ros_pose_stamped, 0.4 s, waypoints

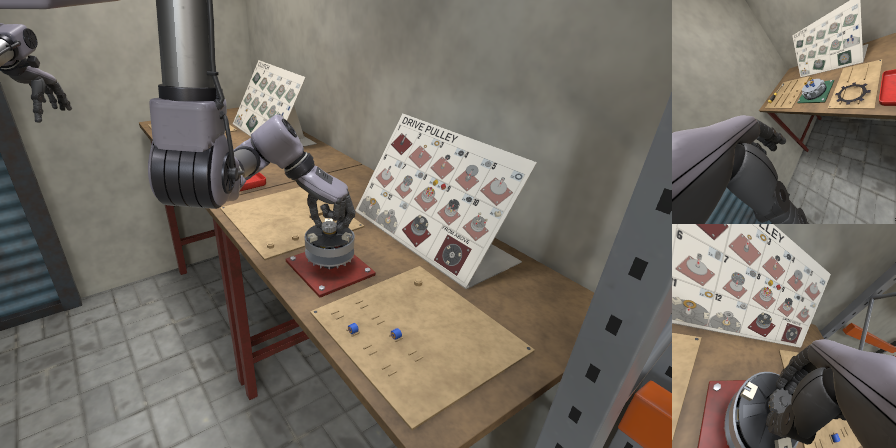R 289 -361 116, 1 0 -100, -1 -100 0, 30, tips 15 22 124, 22 67 125, 5 68 125, -11 40 66, -27 38 60. L 593 425 260, 0 0 -100, -100 0 0, 96, tips 15 12 123, 26 -105 124, 5 -106 125, -16 -106 122, -40 -102 103. Base. Camera -541 -424 594, 86 5 -50, 6 -100 0
right_pose: {position: {x: 0.2889, y: -0.3610, z: 0.1165}, orientation: {x: -1.000, y: 0.003, z: -0.003, w: 0.001}}
right_gripper: {position: 0.0304}
right_thumb: {thumb_x: 0.0153, thumb_y: 0.0218, thumb_z: 0.1241}
right_index: {index_x: 0.0222, index_y: 0.0666, index_z: 0.1250}
right_middle: {middle_x: 0.0050, middle_y: 0.0679, middle_z: 0.1252}
right_ring: {ring_x: -0.0113, ring_y: 0.0402, ring_z: 0.0662}
right_little: {little_x: -0.0270, little_y: 0.0375, little_z: 0.0597}
left_pose: {position: {x: 0.5926, y: 0.4246, z: 0.2601}, orientation: {x: 0.707, y: -0.707, z: 0.000, w: 0.000}}
left_gripper: {position: 0.0960}
left_thumb: {thumb_x: 0.0150, thumb_y: 0.0120, thumb_z: 0.1231}
left_index: {index_x: 0.0259, index_y: -0.1054, index_z: 0.1244}
left_middle: {middle_x: 0.0050, middle_y: -0.1062, middle_z: 0.1253}
left_ring: {ring_x: -0.0161, ring_y: -0.1063, ring_z: 0.1217}
left_little: {little_x: -0.0397, little_y: -0.1020, little_z: 0.1032}
base: {forward: 0.0000, left: 0.0000, turn_left: 0.000}

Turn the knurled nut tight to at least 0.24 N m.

right_pose: {position: {x: 0.2892, y: -0.3610, z: 0.1163}, orientation: {x: -1.000, y: 0.004, z: -0.004, w: 0.001}}
right_gripper: {position: 0.0108}
right_thumb: {thumb_x: 0.0167, thumb_y: 0.0458, thumb_z: 0.1175}
right_index: {index_x: 0.0210, index_y: 0.0545, index_z: 0.1214}
right_middle: {middle_x: 0.0050, middle_y: 0.0570, middle_z: 0.1206}
right_ring: {ring_x: -0.0113, ring_y: 0.0402, ring_z: 0.0632}
right_little: {little_x: -0.0270, little_y: 0.0375, little_z: 0.0572}
left_pose: {position: {x: 0.5925, y: 0.4246, z: 0.2600}, orientation: {x: 0.707, y: -0.707, z: 0.000, w: 0.000}}
base: {forward: 0.0001, left: 0.0000, turn_left: 0.000}
